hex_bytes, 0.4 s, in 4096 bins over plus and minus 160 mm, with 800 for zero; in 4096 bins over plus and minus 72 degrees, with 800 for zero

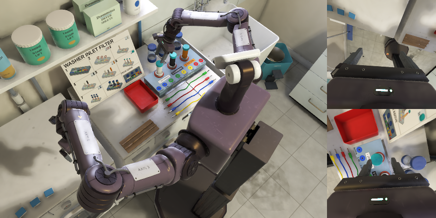R 31 1146 1028, -32 93 -16, -46 0 89, 57. L -283 994 402, 0 100 0, 62 0 79, 110. Base. Camera 1320, 4 86 51, 100 -5 0

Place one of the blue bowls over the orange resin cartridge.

749B6976F7528999895DC802802800800800800000800800800
